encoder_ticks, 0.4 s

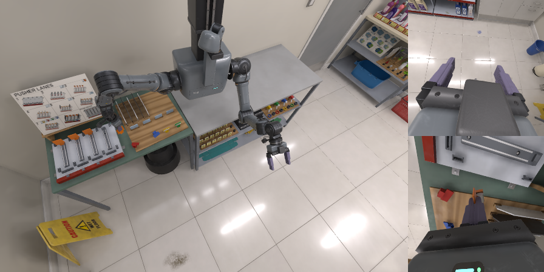R joints -34 137 -86 122 32 11 -22, 37 -618 973, 0 0 -100, -84 -54 0, 3. L joints 33 2 -9 105 21 -86 -11, 675 218 1147, 78 0 -62, 0 -100 0, 94. Torso joints 457. Base. Camera 858 -334 2075, -46 20 -87, 34 94 4
1659,3607,1065,3437,2416,2177,1792,3,2424,2069,1940,3245,2286,1064,1918,94,457,0,0,2048

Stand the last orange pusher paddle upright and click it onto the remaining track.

1657,3605,1069,3448,2414,2168,1787,0,2423,2069,1950,3248,2282,1062,1910,94,457,8,-60,2047
